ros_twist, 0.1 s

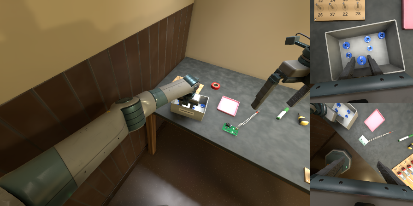R 437 -467 1139, 0 0 -100, 0 -100 0, 128. L 686 -249 845, 23 -13 -97, -50 -86 0, 48. Camera 135 -11 1514, 68 -6 -73, -9 -100 0

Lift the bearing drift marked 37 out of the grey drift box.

right_twist: {linear: {x: 0.000, y: 0.000, z: 0.000}, angular: {x: 0.00, y: 0.00, z: 0.00}}
right_gripper: {position: 0.128}
left_twist: {linear: {x: 0.000, y: 0.003, z: -0.006}, angular: {x: 0.00, y: 0.00, z: 0.00}}
left_gripper: {position: 0.048}
